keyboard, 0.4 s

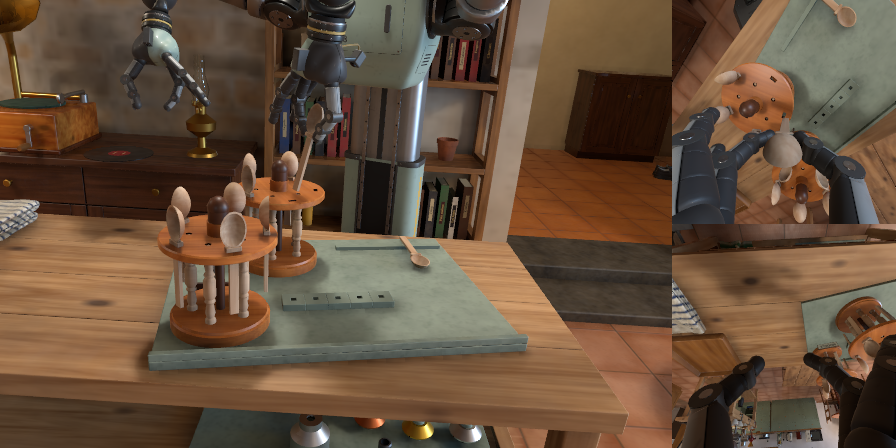R -364 170 1100, 3 90 -43, 100 -3 1, 44, tips 0 -32 144, 23 103 129, 0 30 147, -23 103 129. L -31 167 884, -11 99 12, 66 16 -74, 17, tips 0 18 144, 23 -78 145, 0 -17 146, -23 -77 145. Base. Camera 451, 2 35 94, 100 -6 0

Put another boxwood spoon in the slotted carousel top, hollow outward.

L> a13 s1 i4 q31 l5 x15
